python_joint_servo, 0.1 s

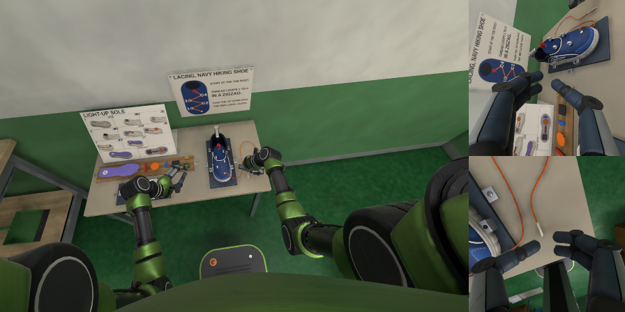R joints -1 5 74 39 -66 94, 528 -160 63, 10 -5 -99, -31 -95 2, 18, tips 0 -18 129, 12 17 131, -12 17 131. L joints 14 -11 105 28 -88 -41, 500 167 212, 70 -57 -42, -52 0 -86, 12, tips 0 15 145, 12 -14 147, -12 -14 147. Torso joints 834. Base. Head -8 60. Camera 99 -9 1003, 49 -7 -87, -14 -99 0
right.servo_j([-0.013, 0.094, 1.295, 0.673, -1.144, 1.643])
right.gripper.move(0.018)
right.move_thumb(0.000, -0.018, 0.129)
right.move_index(0.012, 0.017, 0.131)
right.move_middle(-0.012, 0.017, 0.131)
left.servo_j([0.243, -0.201, 1.840, 0.497, -1.535, -0.708])
left.gripper.move(0.012)
left.move_thumb(0.000, 0.015, 0.145)
left.move_index(0.012, -0.014, 0.147)
left.move_middle(-0.012, -0.014, 0.147)
torso.move(0.834)
base.move(0.000, 0.000, 0.000)
head.move(-0.137, 1.047)

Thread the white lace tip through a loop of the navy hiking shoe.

right.servo_j([-0.028, 0.116, 1.228, 0.697, -1.089, 1.782])
right.move_index(0.012, 0.017, 0.130)
right.move_middle(-0.012, 0.017, 0.130)
left.gripper.move(0.013)
left.move_thumb(0.000, 0.015, 0.146)
left.move_index(0.012, -0.015, 0.147)
left.move_middle(-0.012, -0.015, 0.147)
